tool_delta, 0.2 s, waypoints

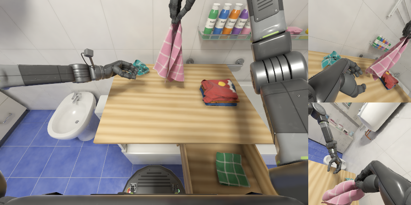R 75 142 483, -27 96 11, -89 -29 36, 0, tips 14 42 124, 22 49 125, 4 49 127, -13 47 121, -28 49 109. L -95 354 443, 91 40 -12, -14 1 -99, 28, tips 15 -25 125, 21 -68 126, 4 -68 125, -12 -68 121, -27 -71 109. Base. Head 0 50. Camera 1365, 0 80 61, 100 0 0

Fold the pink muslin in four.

R507493498502502494500t502513495i499494497m500495497r500501500l500500500 L513488501482497508500t500500500m500500500l500500500 B499500500 E500502
